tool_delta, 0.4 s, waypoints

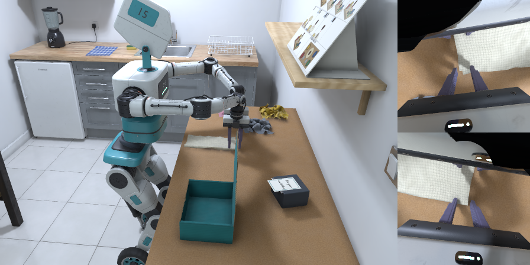R 189 843 1452, 0 100 0, 99 0 -10, 41. L 201 843 1560, 0 100 0, -99 0 11, 40. Base. Camera 1673, 0 47 88, 100 0 0

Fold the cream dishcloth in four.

R501500516500500500500 L500500517500500500500
